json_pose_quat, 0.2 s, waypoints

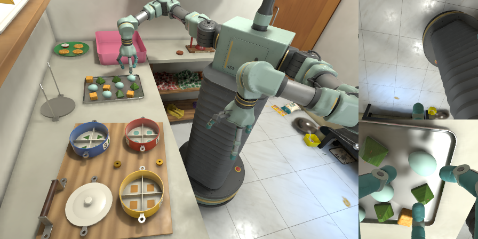R 176 -622 98, 0 0 -100, -43 90 1, 59, tips 0 -38 146, 32 19 147, -32 19 147. L 438 113 238, 0 0 -100, 0 -100 0, 142, tips 0 82 147, 71 -41 147, -71 -41 147. Base. Camera 940 176 732, -64 -34 -69, -55 83 10
{"right": {"position": [0.176, -0.622, 0.098], "rotation": [0.002, 0.221, -0.975, -0.003], "gripper": 0.059, "thumb": [0.000, -0.038, 0.146], "index": [0.032, 0.019, 0.147], "middle": [-0.032, 0.019, 0.147]}, "left": {"position": [0.438, 0.113, 0.238], "rotation": [0.001, -1.000, 0.000, 0.001], "gripper": 0.142, "thumb": [0.000, 0.082, 0.147], "index": [0.071, -0.041, 0.147], "middle": [-0.071, -0.041, 0.147]}, "base": [0.000, 0.000, 0.000]}

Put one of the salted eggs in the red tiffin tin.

{"right": {"position": [0.175, -0.626, 0.087], "rotation": [0.000, 0.223, -0.975, -0.002], "thumb": [0.000, -0.037, 0.147]}, "left": {"rotation": [0.000, -1.000, 0.000, 0.000]}}
